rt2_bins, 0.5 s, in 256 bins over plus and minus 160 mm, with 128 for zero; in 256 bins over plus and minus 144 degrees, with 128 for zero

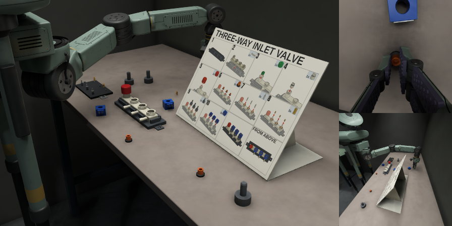R 877 69 879, 0 0 -100, -36 93 0, 11. Base. Camera -29 -991 1391, 49 75 -44, 83 -56 -2

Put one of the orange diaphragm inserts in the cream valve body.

0 112 126 154 128 128 128 239 128 128 128
